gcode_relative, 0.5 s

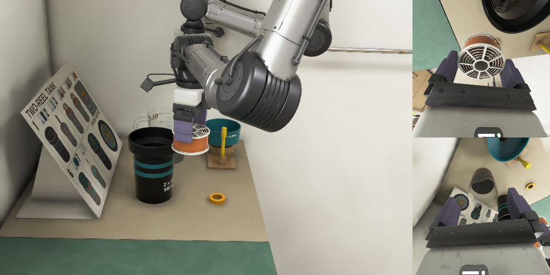R 331 -299 266, 4 1 -100, -83 55 -3, 94. L 291 37 220, 0 0 -100, -23 -97 0, 85. Base. Camera 195 1024 637, 6 -91 -40, -100 -8 4

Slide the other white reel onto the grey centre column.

T2 G91 G1 X76.9 Y-51.8 Z3.9 A0.0 B0.0 C0.0 S75.0
